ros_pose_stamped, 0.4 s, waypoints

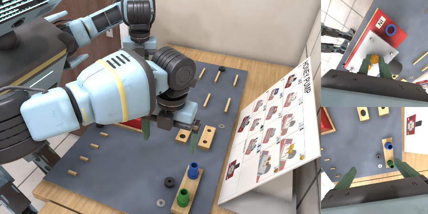R 570 9 155, 0 0 -100, 100 1 0, 110. L 352 308 146, 0 1 -100, 92 39 0, 26. Base. Camera 717 -426 626, -29 73 -62, 93 38 1
right_pose: {position: {x: 0.5703, y: 0.0089, z: 0.1551}, orientation: {x: -0.703, y: -0.711, z: 0.003, w: 0.001}}
right_gripper: {position: 0.1100}
left_pose: {position: {x: 0.3521, y: 0.3076, z: 0.1461}, orientation: {x: -0.554, y: -0.832, z: -0.004, w: 0.003}}
left_gripper: {position: 0.0257}
base: {forward: 0.0000, left: 0.0000, turn_left: 0.000}

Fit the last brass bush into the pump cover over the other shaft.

right_pose: {position: {x: 0.5702, y: 0.0089, z: 0.1551}, orientation: {x: -0.703, y: -0.711, z: 0.003, w: 0.001}}
left_pose: {position: {x: 0.3522, y: 0.3075, z: 0.1433}, orientation: {x: -0.554, y: -0.832, z: -0.002, w: -0.001}}
left_gripper: {position: 0.0188}
base: {forward: 0.0001, left: 0.0001, turn_left: 0.000}
